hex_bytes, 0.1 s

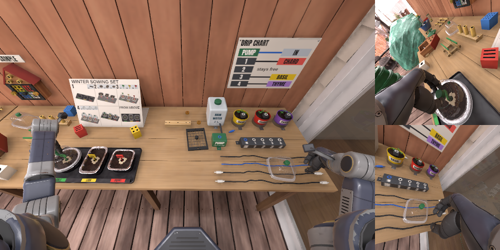R 477 533 252, 0 100 0, 56 0 83, 22, tips 15 29 124, 24 66 126, 7 65 125, -10 41 66, -22 39 59. L -634 609 362, -1 100 0, 100 1 -8, 16, tips 15 -30 124, 24 -61 126, 6 -61 125, -10 -43 56, -22 -42 51. Base. Head 0 49. Camera 1549, 0 75 66, 100 0 0

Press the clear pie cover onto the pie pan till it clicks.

800800800800800800C66800800800800800800800800800800800800800800800800800800800800800FBB800800800800800800800800800800800800800800800800800800800800
